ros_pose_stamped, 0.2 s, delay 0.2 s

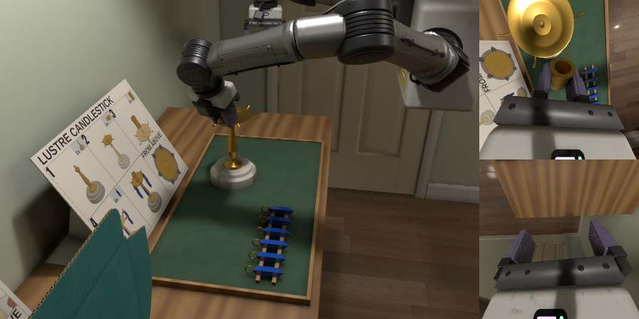R 494 -3 287, 2 3 -100, 99 15 3, 94. L 522 417 231, -19 -44 -88, -92 39 0, 28. Base. Camera 286 1350 676, 18 -84 -50, -98 -20 -3
right_pose: {position: {x: 0.4936, y: -0.0029, z: 0.2870}, orientation: {x: -0.651, y: -0.759, z: -0.021, w: 0.002}}
right_gripper: {position: 0.0940}
left_pose: {position: {x: 0.5221, y: 0.4169, z: 0.2309}, orientation: {x: 0.537, y: -0.806, z: 0.137, w: 0.206}}
left_gripper: {position: 0.0279}
base: {forward: 0.0000, left: 0.0000, turn_left: 0.000}

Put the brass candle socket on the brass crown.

right_pose: {position: {x: 0.4938, y: -0.0029, z: 0.2871}, orientation: {x: -0.651, y: -0.759, z: -0.021, w: 0.002}}
left_pose: {position: {x: 0.5309, y: 0.3925, z: 0.2468}, orientation: {x: 0.623, y: -0.708, z: 0.219, w: 0.249}}
left_gripper: {position: 0.0000}
base: {forward: -0.0002, left: 0.0000, turn_left: 0.000}
